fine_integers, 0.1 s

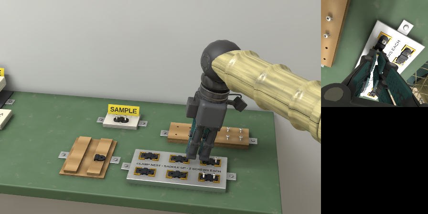R 841 -76 848, -8 15 -99, -90 -43 1, 7. Camera -6 -358 1533, 77 34 -54, 41 -91 0
84143,-7627,84800,-25804,16261,2251,667

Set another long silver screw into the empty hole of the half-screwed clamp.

84870,-7440,84668,-21483,21266,1916,423
